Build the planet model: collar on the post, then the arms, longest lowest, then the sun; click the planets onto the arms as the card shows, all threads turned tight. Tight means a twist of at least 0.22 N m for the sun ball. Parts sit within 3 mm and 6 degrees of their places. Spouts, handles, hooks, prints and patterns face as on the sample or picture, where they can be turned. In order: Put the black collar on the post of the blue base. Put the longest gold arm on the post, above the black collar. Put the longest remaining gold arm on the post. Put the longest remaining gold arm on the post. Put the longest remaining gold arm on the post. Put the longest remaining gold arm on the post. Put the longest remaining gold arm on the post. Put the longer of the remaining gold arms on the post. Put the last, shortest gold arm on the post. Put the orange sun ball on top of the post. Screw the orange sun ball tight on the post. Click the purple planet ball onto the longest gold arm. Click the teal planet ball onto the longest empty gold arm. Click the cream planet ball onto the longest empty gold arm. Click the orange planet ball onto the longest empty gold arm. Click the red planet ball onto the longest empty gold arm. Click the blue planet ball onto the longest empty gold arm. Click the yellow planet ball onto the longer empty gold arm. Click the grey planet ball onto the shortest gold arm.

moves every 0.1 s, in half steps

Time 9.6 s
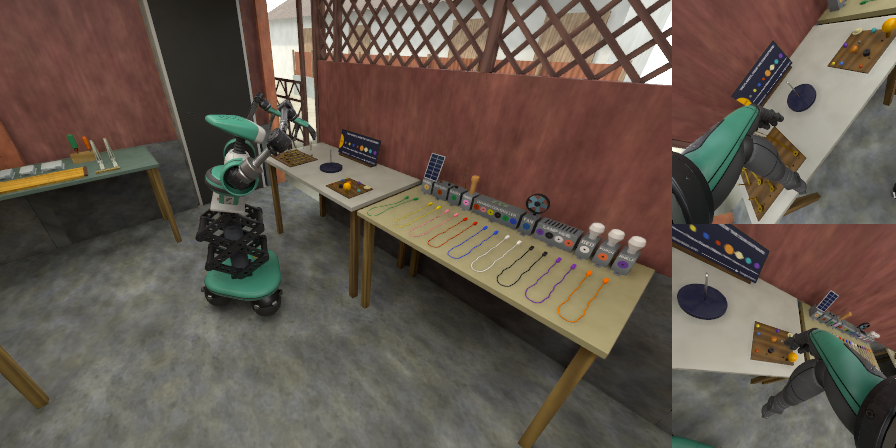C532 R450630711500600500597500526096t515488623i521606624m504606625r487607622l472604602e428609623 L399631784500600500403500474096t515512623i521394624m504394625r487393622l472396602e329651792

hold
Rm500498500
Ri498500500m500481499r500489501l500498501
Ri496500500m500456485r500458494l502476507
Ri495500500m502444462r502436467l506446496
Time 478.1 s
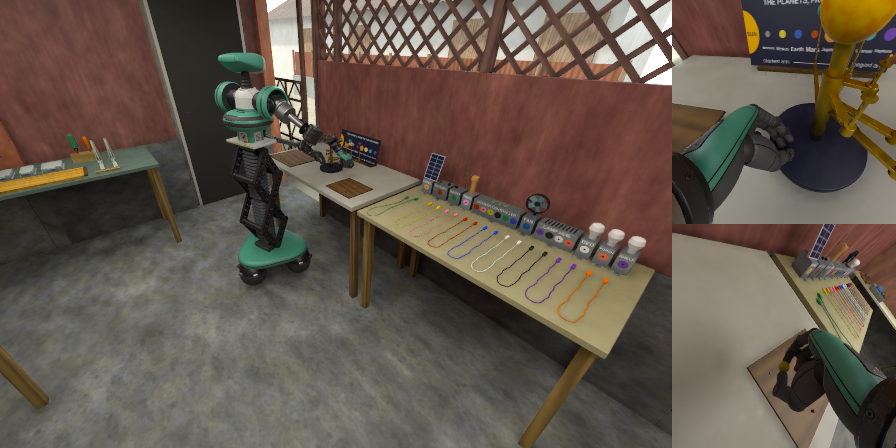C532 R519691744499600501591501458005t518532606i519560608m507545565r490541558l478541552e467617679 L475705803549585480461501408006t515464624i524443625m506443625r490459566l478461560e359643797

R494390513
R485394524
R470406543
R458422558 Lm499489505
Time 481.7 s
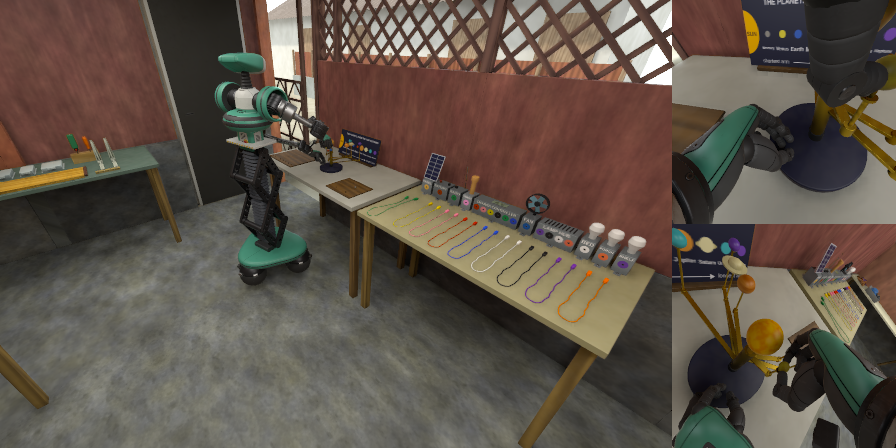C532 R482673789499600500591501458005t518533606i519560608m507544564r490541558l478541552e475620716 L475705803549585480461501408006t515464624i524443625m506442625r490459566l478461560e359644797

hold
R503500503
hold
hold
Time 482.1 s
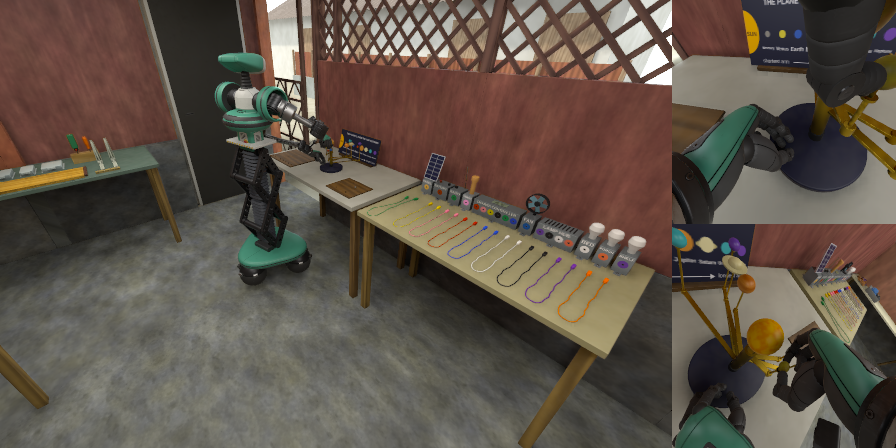C532 R482673789499600500591501458005t518533606i519560608m507544564r490541558l478541552e475620716 L475705803549585480461501408006t515464624i524443625m506442625r490459566l478461560e359644797

hold
hold
hold
R503494497499500502500
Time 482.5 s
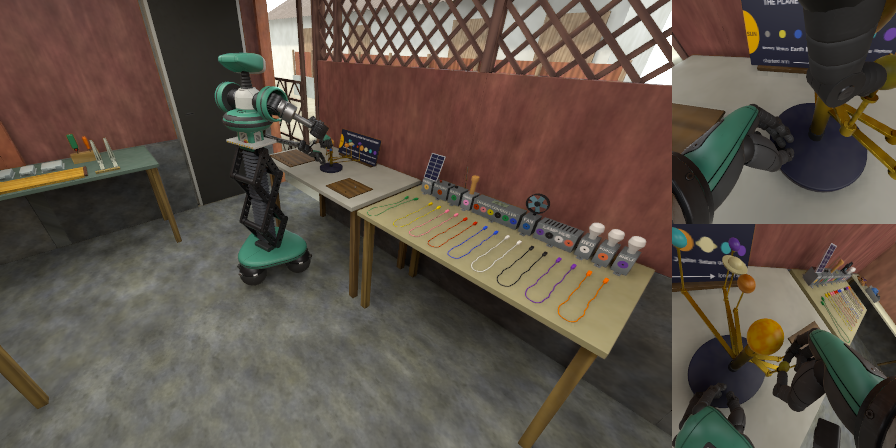C532 R482673789499600500591501458005t518533606i519560608m507544564r490541558l478541552e475620716 L475705803549585480461501408006t515464624i524443625m506442625r490459566l478461560e359644797

R502486494499498502500
R502488494
hold
hold
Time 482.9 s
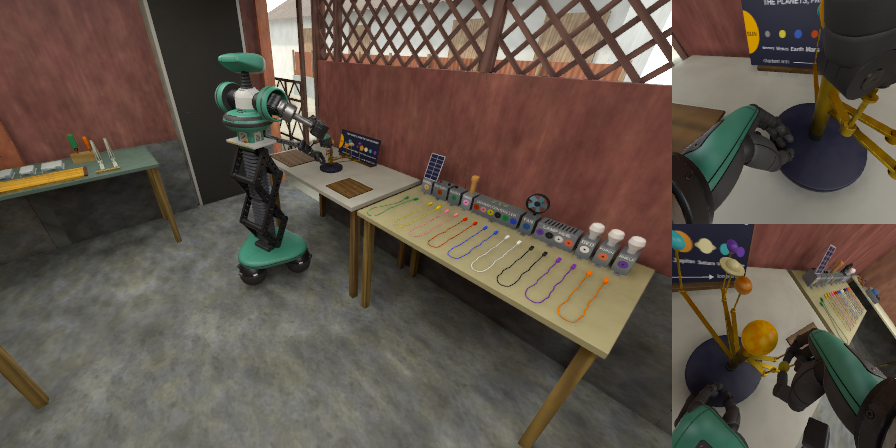C532 R482671787499600500591501459005t518533606i519560608m507544564r490541558l478541552e475620714 L475705803549585480461501408006t515464624i524443625m506442625r490459566l478461560e359644797

hold
hold
Lm500489506
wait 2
R502502504
R501504508
R501506508
R502508507
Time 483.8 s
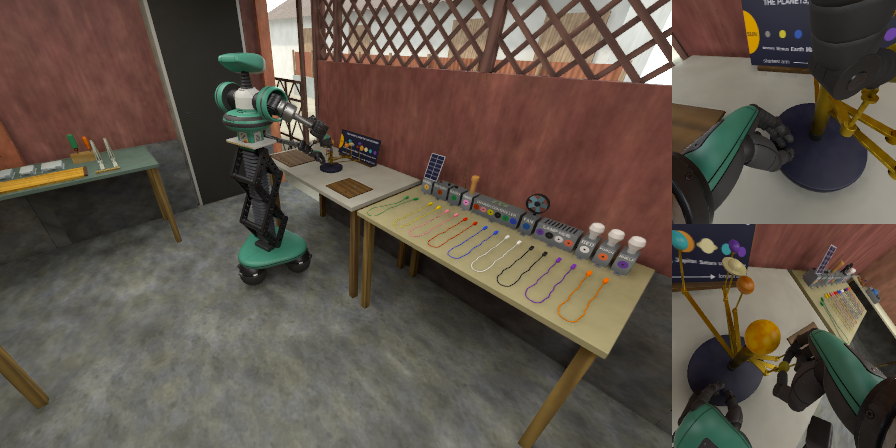C532 R482671788499600500591501459005t518533606i519560608m507544564r490541558l478541552e475620716 L475705803549585480461501408006t515464624i524443625m506443625r490459566l478461560e359644797

R502508504
R503510503
R503510503
R502512501
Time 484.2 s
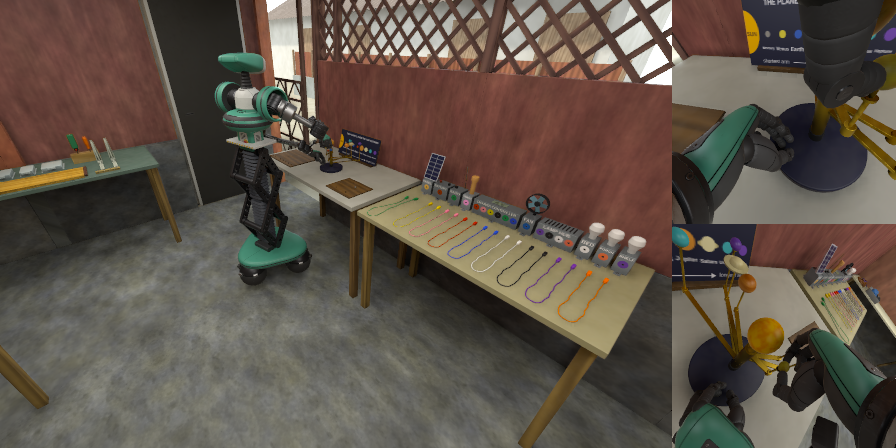C532 R482673789499600500591501458005t518533606i519560608m507544564r490541558l478541552e475621716 L475705803549585480461501408006t515464624i524443625m506443625r490459566l478461560e359644797

R502510501 Lm500489505
hold
hold
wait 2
Lm499489505
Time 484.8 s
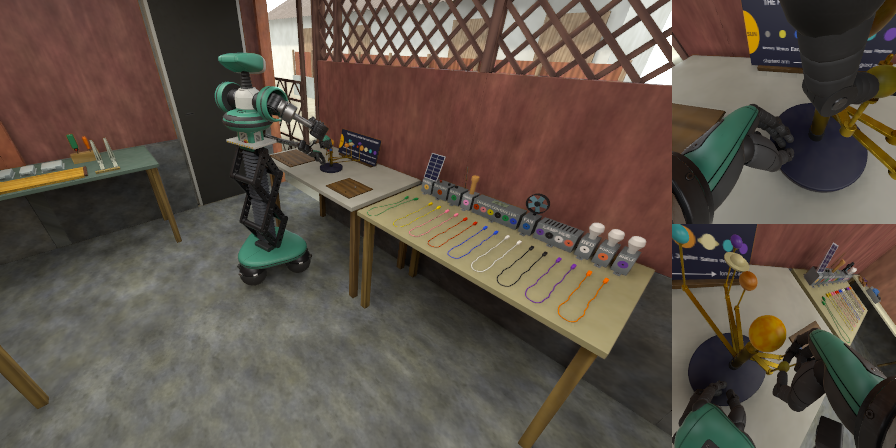C532 R482674789499600500591501458005t518533606i519560608m507544564r490541558l478541552e474621716 L475705803549585480461501408006t515464624i524443625m506443625r490459566l478461560e359644797

hold
R500500503t499501499i501495497r500501499
hold
hold
R503502503
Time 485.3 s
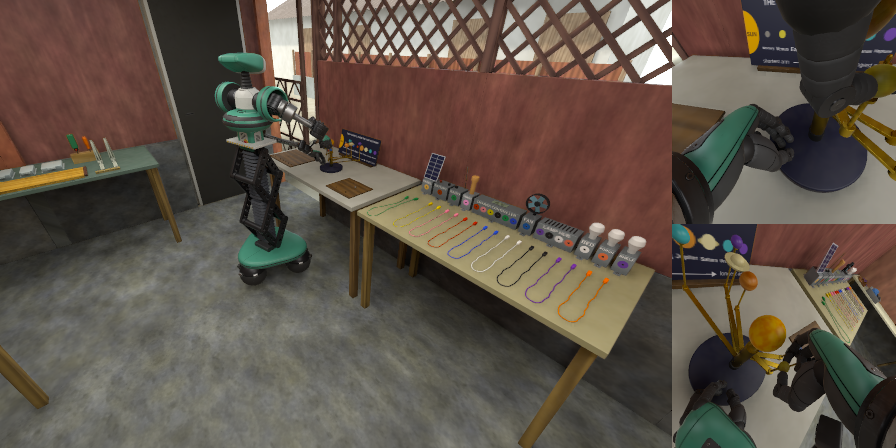C532 R482674789499600500591501458005t518532606i519560607m507544564r490542557l478541552e474621716 L475705803549585480461501408006t515464624i524443625m506443625r490459566l478461560e359644797

Ri500497499
R503500503t500501500i500499500 Lm500488505
R502498501t500499500i500501500
R502496501t500498500i500501500
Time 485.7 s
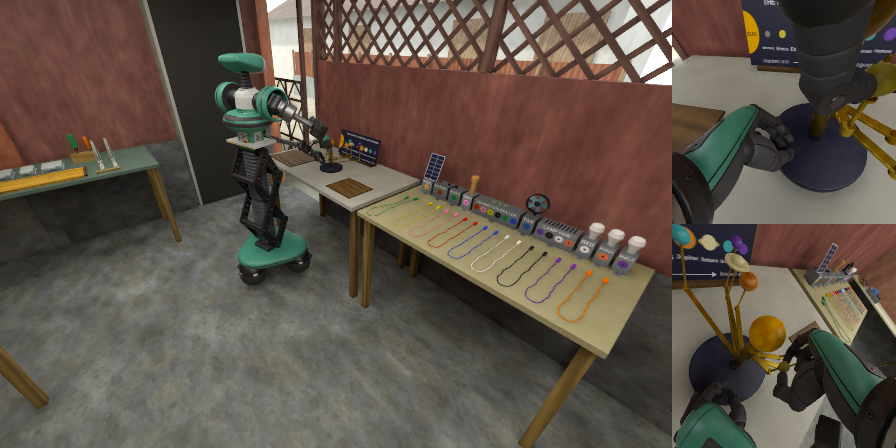C532 R482673789499600500591501459006t517532607i519561608m507544564r490542557l478541552e474621716 L475705803549585480461501408006t515464624i524443625m506442625r490459566l478461560e359644797

R504494501t500497500i500501500
R504492501t500497500i500502500
R504492501t500501500i499499500m500499510r500498509l501498508 Lm500489505
R504492501t500505498i500496498m500499508r500498508l501498507
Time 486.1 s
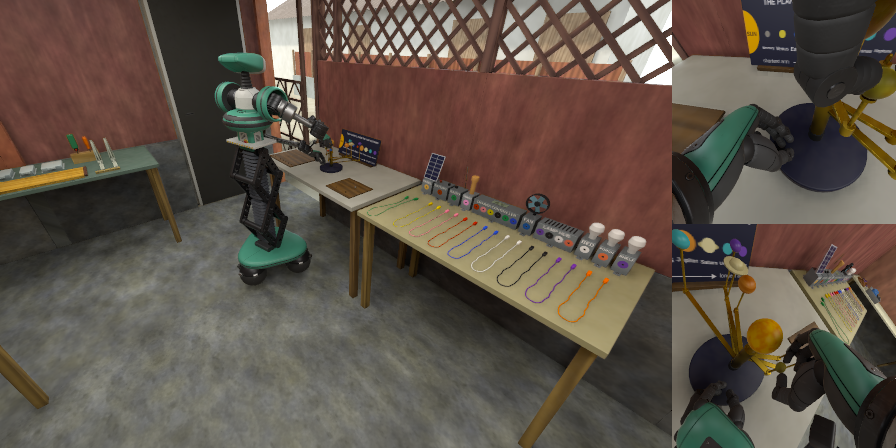C532 R482672789499600500591501459009t517529606i518562608m507544566r490541559l478541553e475620716 L475705803549585480461501408006t515464624i524443625m506442625r490459566l478461560e359644797

R504492501t500502500i500498500m500500508r500499508l500498506
R504492501t500505500i500495500l500500502
R503494503i500496501r500500501
R503496503
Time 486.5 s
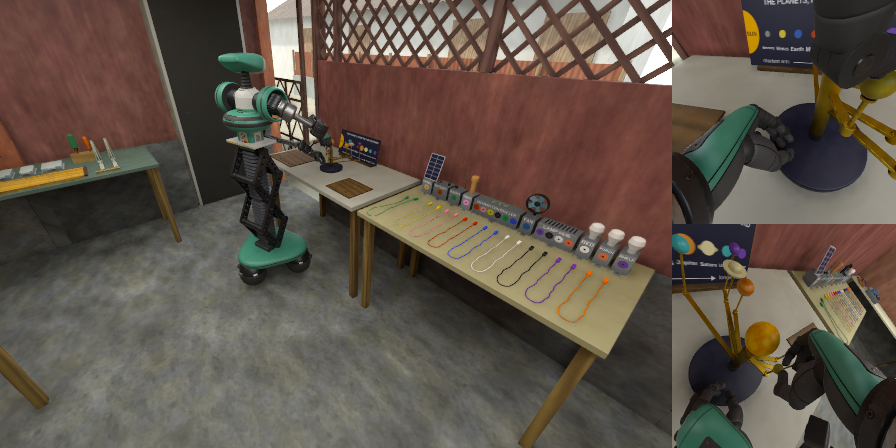C532 R482670789499600500591501458000t517535606i519556608m507544574r490540566l479539560e475620716 L475705803549585480461501408006t515464624i524443625m506442625r490459566l478461560e359644797

Rt500503500i501495500
Ri501495500
Rt500503500
Rt500503500
Rt500504500
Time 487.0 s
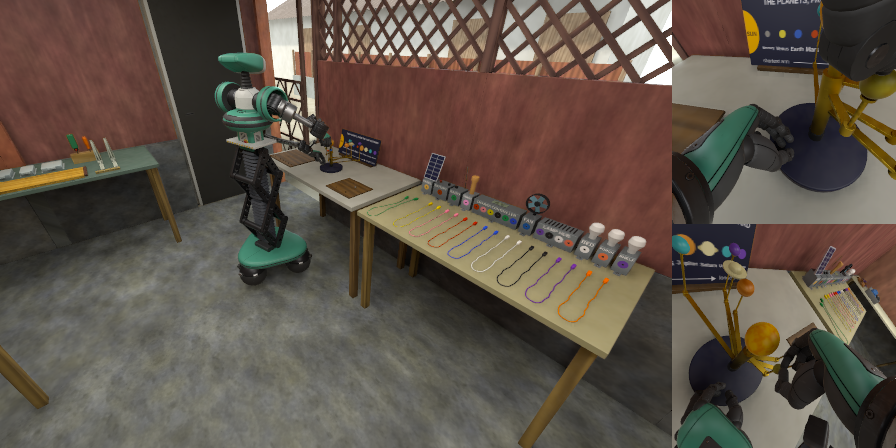C532 R482670789499600500591501459000t517538607i519552608m507544574r490540566l479539560e475620716 L475705803549585480461501408006t515464624i524443625m506442625r490459566l478461560e359644797

Rt500504500
Rt500500499 Lm500489506
Rt500502498i500497498m500500499r500500499l500500499
Rm500500497r500500497l500500497
Rt501504498i501496497
